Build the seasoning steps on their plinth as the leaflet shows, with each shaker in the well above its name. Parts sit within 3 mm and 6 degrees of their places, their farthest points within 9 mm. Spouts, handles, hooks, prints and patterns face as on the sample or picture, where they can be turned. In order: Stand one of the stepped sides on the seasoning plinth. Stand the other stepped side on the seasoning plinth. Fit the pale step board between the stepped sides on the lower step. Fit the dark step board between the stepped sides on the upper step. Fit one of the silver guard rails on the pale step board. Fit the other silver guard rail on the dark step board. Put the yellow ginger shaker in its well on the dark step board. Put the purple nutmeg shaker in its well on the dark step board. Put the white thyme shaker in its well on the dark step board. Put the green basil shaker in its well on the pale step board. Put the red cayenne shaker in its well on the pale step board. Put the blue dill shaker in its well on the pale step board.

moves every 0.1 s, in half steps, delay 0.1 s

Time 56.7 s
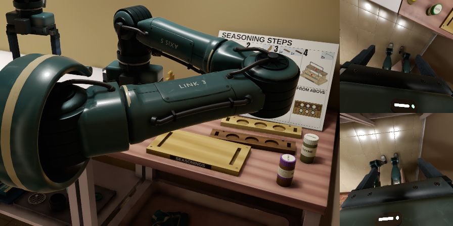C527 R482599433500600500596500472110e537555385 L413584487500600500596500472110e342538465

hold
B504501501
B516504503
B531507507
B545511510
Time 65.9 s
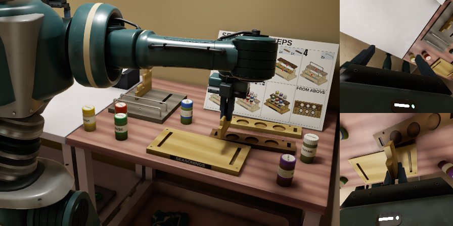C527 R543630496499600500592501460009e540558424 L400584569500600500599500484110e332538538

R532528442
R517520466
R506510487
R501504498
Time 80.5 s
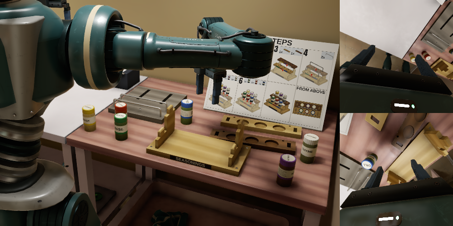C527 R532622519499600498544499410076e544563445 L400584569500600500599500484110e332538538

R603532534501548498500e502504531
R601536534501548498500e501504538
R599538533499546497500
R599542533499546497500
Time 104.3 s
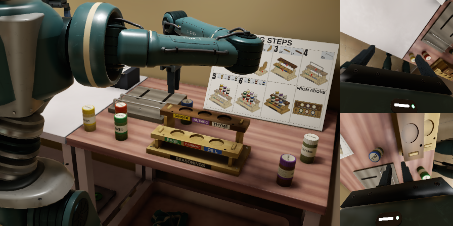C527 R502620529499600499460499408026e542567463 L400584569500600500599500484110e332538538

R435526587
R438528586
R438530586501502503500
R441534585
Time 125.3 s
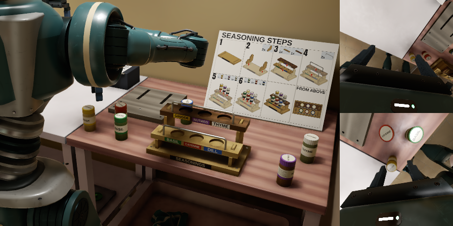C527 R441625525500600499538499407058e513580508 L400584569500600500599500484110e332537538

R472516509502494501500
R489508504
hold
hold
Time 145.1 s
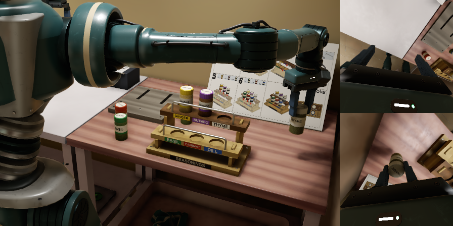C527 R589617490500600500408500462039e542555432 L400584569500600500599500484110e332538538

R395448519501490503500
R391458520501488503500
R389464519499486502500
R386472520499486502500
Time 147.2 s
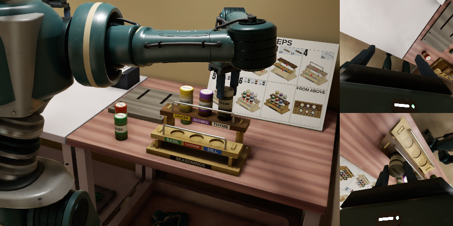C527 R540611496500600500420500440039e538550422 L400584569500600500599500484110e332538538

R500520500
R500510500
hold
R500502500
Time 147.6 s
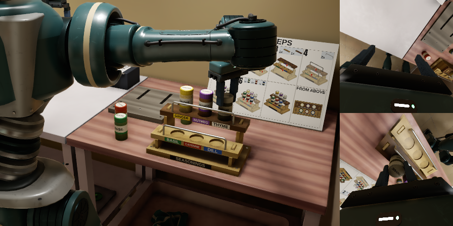C527 R540615496500600500420500440039e539550422 L400584569500600500599500484110e332538538

hold
R500502500500500500510
hold
R502500501
hold
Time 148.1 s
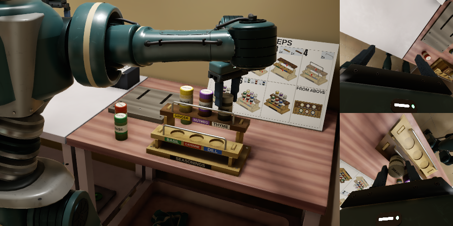C527 R540616496500600500420500440049e539550422 L400584569500600500599500484110e332538538

R500496500
R500484500
R500468500
R496456500500504500500
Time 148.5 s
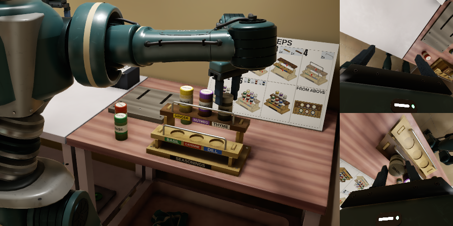C527 R540613497500600500420500440049e539550422 L400584569500600500599500484110e332538538

R485450500500510500509
R459448504499526502500
R429452508499540502500
R404466515499548502500e513520530
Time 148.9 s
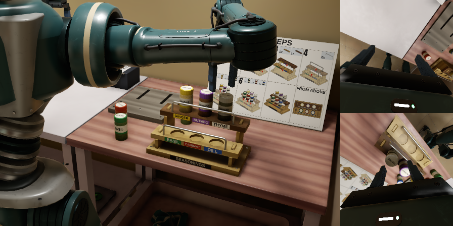C527 R535603497500600500413500451058e538550422 L400584569500600500599500484110e332538538

R392482518499550502500
R388502521499548502500
R389518523499544502500
R391530524499538502500
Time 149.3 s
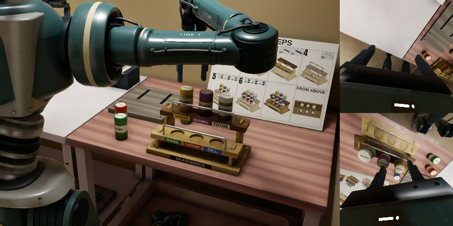C527 R513601501500600500401500483058e542554430 L400584569500600500599500484110e332537538

R393538525499534502500
R397546527500530500500
R399550526500528500500
R401554526499526502500
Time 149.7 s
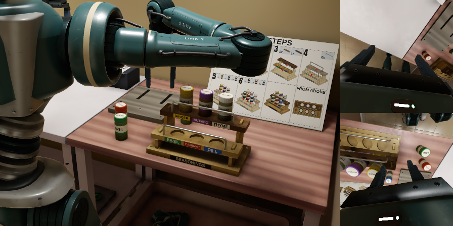C527 R491609506500600500400500506058e544564451 L400584569500600500599500484110e332537538

R404558525499524502500
R405562526500522500500
R411562524500520500500e450558594
R428554519500516500500
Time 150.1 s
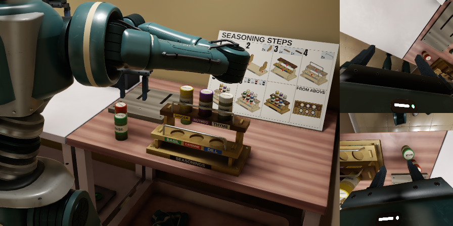C527 R471621511500600500403500523058e538578475 L400584569500600500599500484110e332537538

R450542515502512501500
R473526508502508501500
R490514502
hold
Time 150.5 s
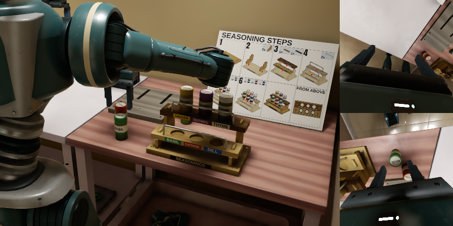C527 R462629514500600500405500530058e530586485 L400584569500600500599500484110e332538538

R500500500500500500500
hold
hold
R503512499
R506526496
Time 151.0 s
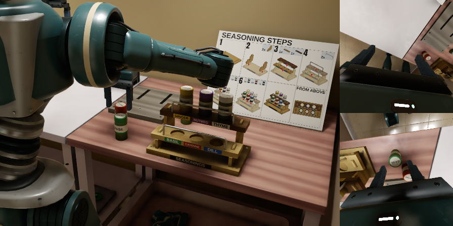C527 R462629514500600500405500531058e530586485 L400584569500600500599500484110e332538538

R504538495
R503544497
R503544499
R503538499
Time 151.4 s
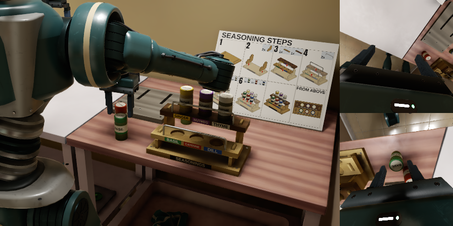C527 R463636514500600500405500531058e530588483 L400584569500600500599500484110e332538538

R500522500501500498500
R498510499
R498502499500500500500
R500500500
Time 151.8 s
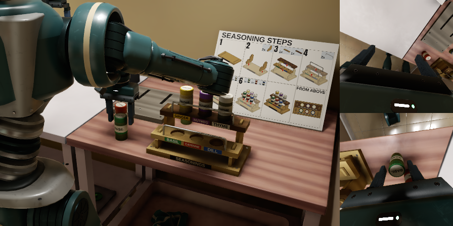C527 R463641513501600500405500531058e530590482 L400584569500600500599500484110e332538538

hold
R502500501500500500476
hold
R500500500
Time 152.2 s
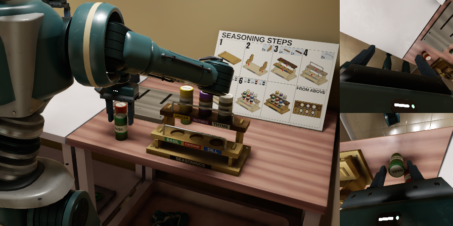C527 R463641513500600500405500531053e530590482 L400584569500600500599500484110e332538538

hold
hold
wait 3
R500486500
R501466498
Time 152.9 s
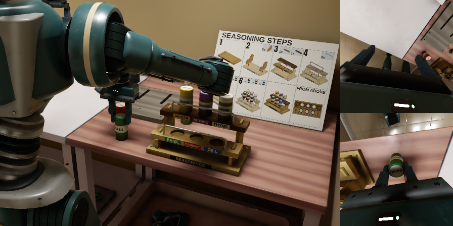C527 R463641513500600500405500531039e530590482 L400584569500600500599500484110e332538538

R512440492500504500500
R526422485497506501500
R546416474497506501500
R560418467497504503500
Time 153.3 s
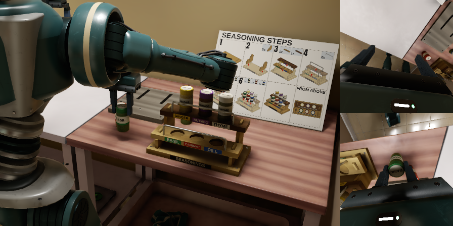C527 R465630512500600500405500533039e533585481 L400584569500600500599500484110e332538538

R572426460497504503500
R579436458496504500500
R588448458498504499500
R596460461500504500500
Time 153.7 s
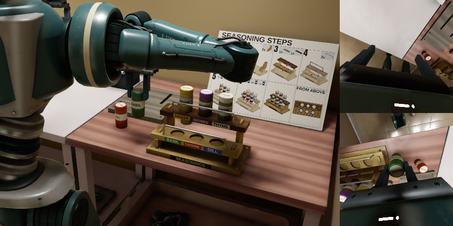C527 R480615504499600498407500536039e542572464 L400584569500600500599500484110e332538538

R599480463501506498500
R600498467503506497500
R581516475503504497500
R557524484503504497500e484468438
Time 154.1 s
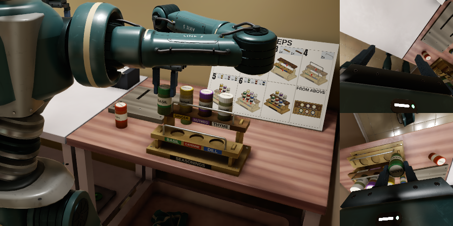C527 R499610496499600498408500539039e543556436 L400584569500600500599500484110e332538538

R529520493
R512510499
R502504501
R500504500
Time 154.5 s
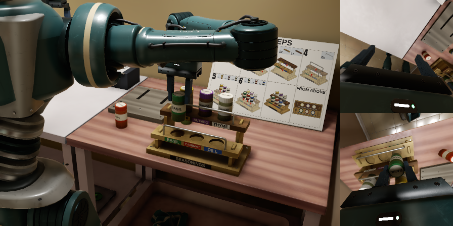C527 R507614494500600500409500541039e541552428 L400584569500600500599500484110e332538538

hold
hold
hold
R497512501
R496526500499500502500
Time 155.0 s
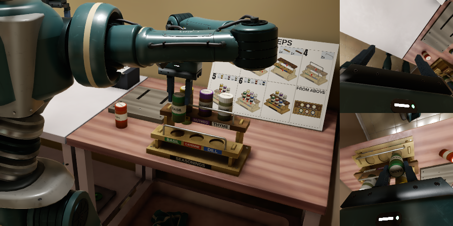C527 R507614494500600500409500541039e541552428 L400584569500600500599500484110e332538538

R496538500
R499542502
R500540500
R500532500
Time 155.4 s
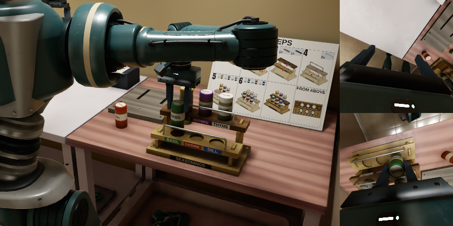C527 R506621494499600499409500541039e541553430 L400584569500600500599500484110e332538538

R500524500
R500520500
hold
hold
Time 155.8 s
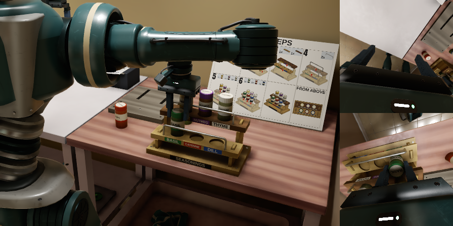C527 R506627494499600500409499541039e542554431 L400584569500600500599500484110e332538538

hold
R500502500498500499510
R500498500
R500484500
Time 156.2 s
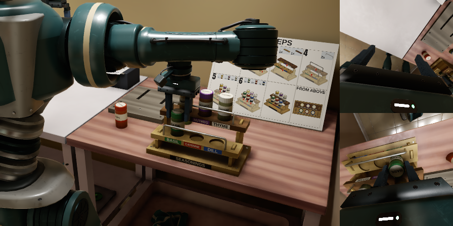C527 R506627494500600499409500541049e542554431 L400584569500600500599500484110e332538538

R497466501
R495454502
R488450508502500501509
R465452526
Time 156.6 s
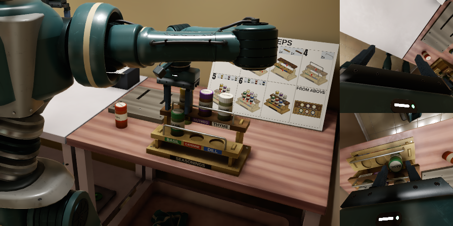C527 R506620495500600499409500541053e542553431 L400584569500600500599500484110e332538538

R439460543
R420478559
R413496569e498576650
R411510572
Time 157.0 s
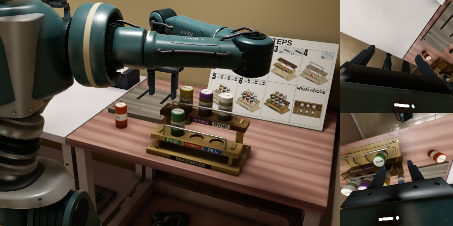C527 R493614504500600500409500540058e544563446 L400584569500600500599500484110e332538538

R412522571
R414532571498500499500
R418536571
R421542570
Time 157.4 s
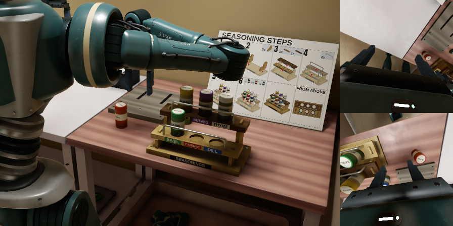C527 R475618519501600499409501541058e537577476 L400584569500600500599500484110e332538538

R425546565
R440544552
R457536538
R478524521
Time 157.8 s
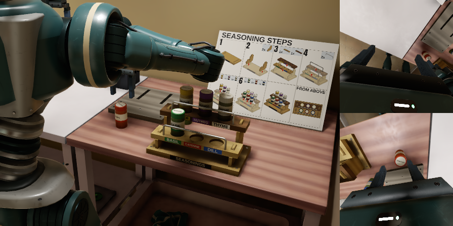C527 R462627532501600499409501541058e525585494 L400584569500600500599500484110e332538538

R492512508
R499504502
hold
hold
R503512499502500501500
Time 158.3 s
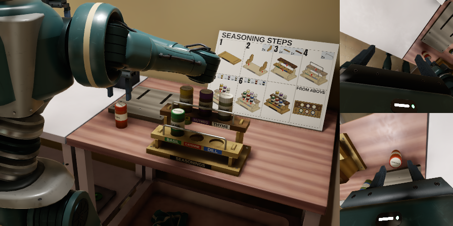C527 R460630534500600499409501541058e522587496 L400584569500600500599500484110e332538538

R505526498504500500500
R506536496
R503540497
R503542499
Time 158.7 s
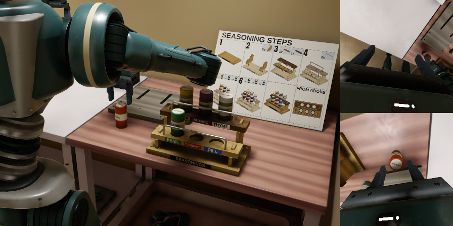C527 R460634533500600501409500541058e523589494 L400584569500600500599500484110e332538538

R502538501
R500524500
hold
R500502500
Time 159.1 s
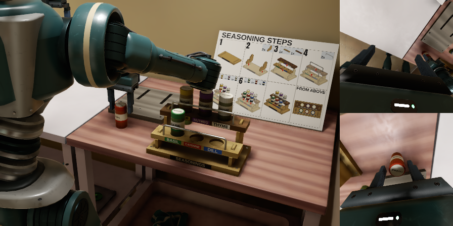C527 R461641533500600501409500541058e523591492 L400584569500600500599500484110e332538538

R500500500500500500476
hold
hold
hold
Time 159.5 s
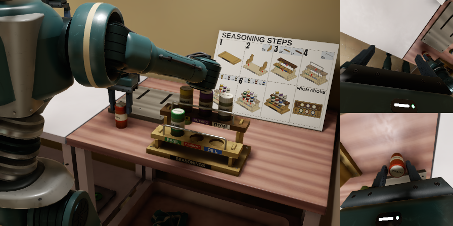C527 R461642533500600501409500541046e523591492 L400584569500600500599500484110e332538538

hold
hold
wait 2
R499484502
R503466499
